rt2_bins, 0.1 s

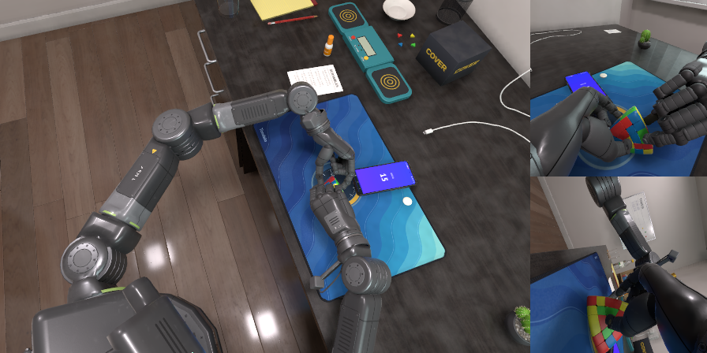R 659 218 59, 38 61 -69, -40 79 48, 22, tips 15 21 125, 15 71 126, 6 44 74, -10 40 66, -21 39 60. L 697 250 44, -30 -60 -74, -90 44 0, 25, tips 14 -19 124, 15 -74 126, 6 -44 74, -10 -41 66, -21 -39 60. Camera 414 0 801, 16 39 -91, 94 -33 2

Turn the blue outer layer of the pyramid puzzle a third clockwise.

0 129 129 128 128 128 128 201 128 128 128 128 128 128 128 128 128 128 128 128 128 128 128 128 128 128 128 127 128 190 128 128 128 128 128 128 128 128 128 128 128 128 128 128 128
